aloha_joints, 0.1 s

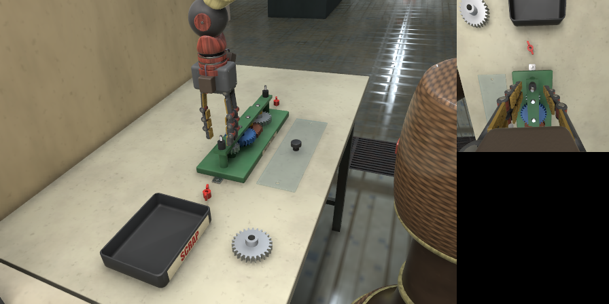R joints -21 30 31 87 0 32 -79, 578 212 121, 0 0 -100, 98 19 0, 50. Torso joints 351. Base. Camera 83 808 571, 52 -65 -55, -81 -58 -8
[-0.371, 0.518, 0.537, 1.527, -0.007, 0.554, -1.385, 0.38, 0.351, 0.000, 0.000, 0.000]

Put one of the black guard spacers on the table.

[-0.370, 0.537, 0.549, 1.519, -0.004, 0.522, -1.388, 0.38, 0.351, 0.000, 0.000, 0.000]
